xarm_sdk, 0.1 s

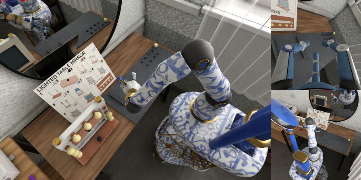R 487 124 183, 58 -65 -48, -67 -72 17, 39, tips 0 -28 147, 24 14 147, -24 14 147. Base. Camera 171 507 905, 30 -41 -86, -80 -60 0
arm.set_servo_cartesian([487.3, 124.4, 183.1, 161.0, -59.5, -26.5])
arm.set_gripper_position(236)
arm.move_thumb(0.0, -28.1, 146.8)
arm.move_index(24.0, 13.7, 146.7)
arm.move_middle(-23.7, 14.0, 146.8)
base.move(0.0, 0.0, 0.0)

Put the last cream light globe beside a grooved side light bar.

arm.set_servo_cartesian([509.0, 66.5, 184.9, 174.8, -52.6, -52.9])
arm.set_gripper_position(238)
arm.move_thumb(0.0, -28.4, 146.9)
arm.move_index(23.7, 14.3, 146.9)
arm.move_middle(-23.9, 14.2, 146.9)
